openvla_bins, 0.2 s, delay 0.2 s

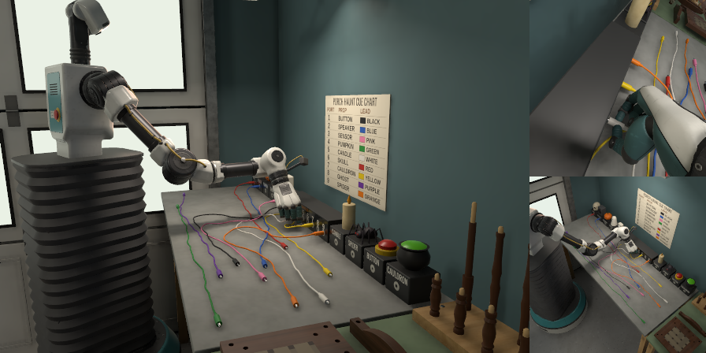R 104 152 1339, 18 91 38, 26 33 -91, 0, tips 17 34 106, 19 55 109, 7 45 62, -10 42 56, -22 42 51. Base. Camera 419, -2 -98 -19

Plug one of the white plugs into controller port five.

127 129 128 128 128 128 0 128 128 128 128 128 128 128 128 128 128 128 128 128 128 128 128 128 128
